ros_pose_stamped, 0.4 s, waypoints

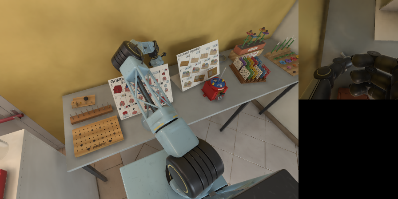R 879 -281 43, 0 -31 -95, -99 -10 3, 0, tips 0 0 176, 30 14 132, 0 15 132, -30 14 132. Base. Camera 9 175 920, 56 -23 -80, -38 -93 0
pose: {position: {x: 0.8789, y: -0.2808, z: 0.0427}, orientation: {x: 0.734, y: -0.661, z: 0.103, w: 0.116}}
gripper: {position: 0.0000}
thumb: {thumb_x: 0.0000, thumb_y: -0.0004, thumb_z: 0.1762}
index: {index_x: 0.0303, index_y: 0.0142, index_z: 0.1321}
middle: {middle_x: 0.0000, middle_y: 0.0147, middle_z: 0.1321}
ring: {ring_x: -0.0303, ring_y: 0.0143, ring_z: 0.1324}
base: {forward: 0.0000, left: 0.0000, turn_left: 0.000}

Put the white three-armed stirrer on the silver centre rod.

pose: {position: {x: 0.8555, y: -0.2902, z: 0.0411}, orientation: {x: 0.734, y: -0.662, z: 0.102, w: 0.116}}
thumb: {thumb_x: 0.0000, thumb_y: -0.0013, thumb_z: 0.1768}
index: {index_x: 0.0303, index_y: 0.0143, index_z: 0.1320}
ring: {ring_x: -0.0303, ring_y: 0.0143, ring_z: 0.1321}
